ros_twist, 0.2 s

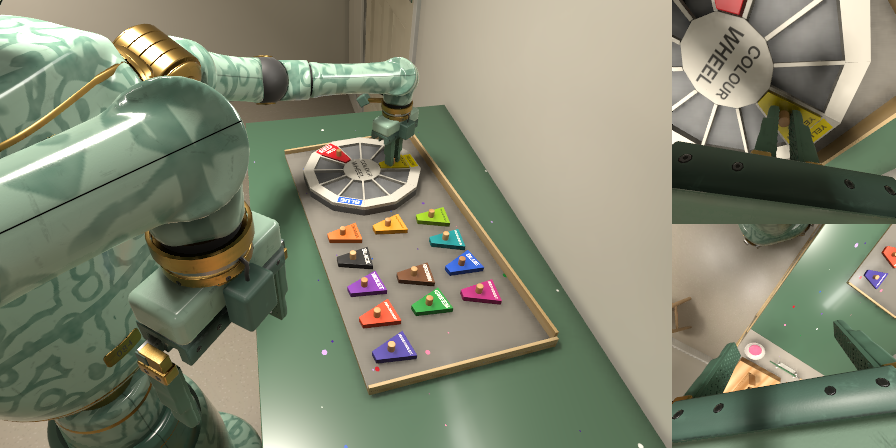R 411 -28 378, 0 0 -100, 0 100 0, 110. L 213 736 53, -1 0 -100, 25 97 0, 13. Base. Camera 616 -193 749, -39 63 -67, 86 51 -1

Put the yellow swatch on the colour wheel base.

right_twist: {linear: {x: 0.000, y: 0.000, z: 0.000}, angular: {x: 0.00, y: 0.00, z: 0.00}}
right_gripper: {position: 0.110}
left_twist: {linear: {x: 0.000, y: 0.000, z: 0.000}, angular: {x: 0.00, y: 0.00, z: 0.00}}
left_gripper: {position: 0.039}
cmd_vel: {linear: {x: 0.000, y: 0.000}, angular: {z: 0.00}}
